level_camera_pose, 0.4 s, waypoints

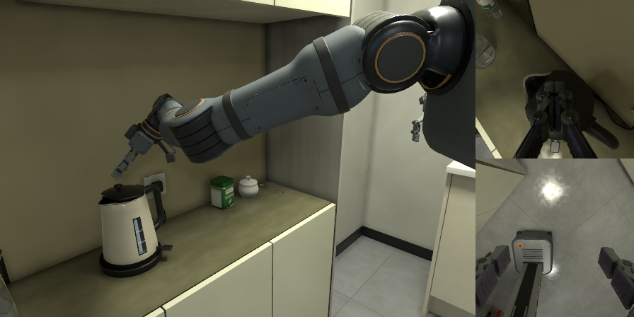R 652 271 1013, 0 100 0, 100 0 -2, 106. L -339 282 806, -67 74 -4, -6 1 100, 0. Camera 562, -1 30 96, 100 3 0
R663568503500600500600500498106 L415570452433574496494501600000

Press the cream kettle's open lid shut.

R663568504500600500600500498106 L415576451433574496494501600000
